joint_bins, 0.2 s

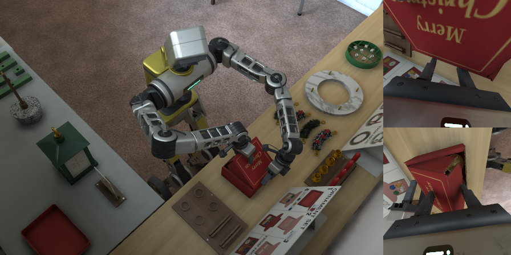R joints 118 23 -115 103 -71 60 -20, 440 -32 991, 13 18 -97, -99 -2 -14, 65. L joints 90 10 -102 51 -60 68 34, 563 -5 910, -6 -42 -91, -1 91 -42, 50. Torso joints 394. Base. Camera 795 -673 2299, -39 38 -84, 70 71 -1

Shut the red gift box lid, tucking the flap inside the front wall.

124 127 125 129 123 124 130 148 128 128 128 128 128 128 128 117 128 128 128 128
